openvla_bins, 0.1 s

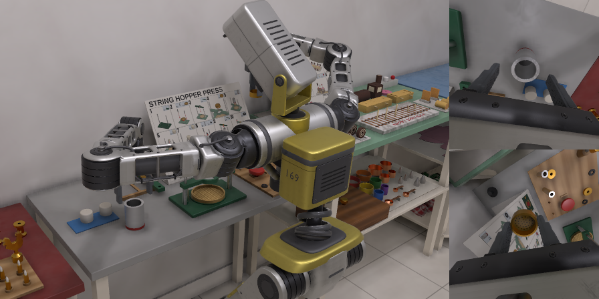R 117 -219 1892, -3 91 42, 41 39 -82, 47. L -262 130 1484, -3 91 42, -79 24 -57, 87. Base. Camera 854, 3 -91 -42

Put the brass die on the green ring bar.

124 123 115 128 119 123 85 128 128 128 128 128 128 203 128 128 128
